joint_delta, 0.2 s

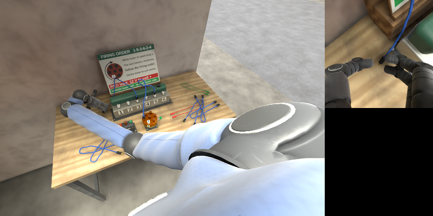R joints 36 -8 -24 62 81 -73 91, 960 -125 73, 34 -31 -89, -83 -54 -13, 27, tips 0 -25 158, 15 24 160, -15 24 160. Torso joints 938. Base. Head -38 50. Camera 119 -50 900, 50 -40 -77, -62 -78 0

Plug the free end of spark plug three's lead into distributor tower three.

R567505468358518446578501t500499500i500500500m500500500 B500500500
